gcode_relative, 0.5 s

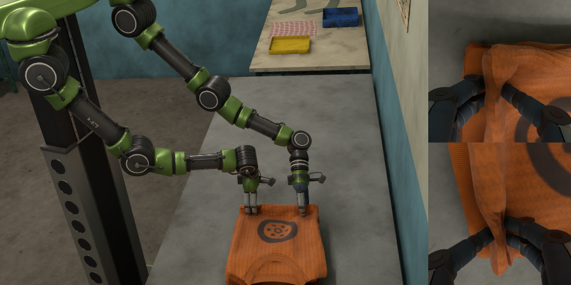R 513 96 81, 5 -17 -98, 25 -95 18, 7, tips 0 -13 144, 12 11 146, -12 12 147. L 681 140 80, 14 -27 -95, 24 -92 30, 3, tips 0 8 145, 12 -12 146, -12 -12 147. Base. Camera 1107 -1127 1202, -43 74 -52, 89 44 -12

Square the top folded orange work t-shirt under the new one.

T1 G91 G1 X-1.4 Y7.6 Z5.6 A-0.3 B0.0 C0.0 S106.1
T1 M100 (thumb) 0.0 -68.6 11.8
T1 M100 (index) 0.0 74.5 5.8
T1 M100 (middle) 0.0 76.0 6.0
T2 G91 G1 X-2.6 Y8.4 Z5.1 A-0.7 B-0.1 C0.0 S103.6
T2 M100 (thumb) 0.0 77.0 12.7
T2 M100 (index) 0.0 -66.8 7.8
T2 M100 (middle) 0.0 -70.6 7.2
M100 (base) 0.0 0.3 0.1
